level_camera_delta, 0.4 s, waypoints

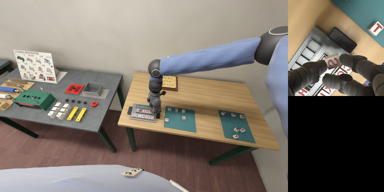R 67 718 467, 1 100 -2, 42 -2 -91, 5, tips 0 -26 177, 15 14 178, -15 -11 160. Base. Camera 799, 0 77 64, 100 0 0

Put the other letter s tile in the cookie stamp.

R430500520502574500495t500503499i500497499m500500500 B500501500
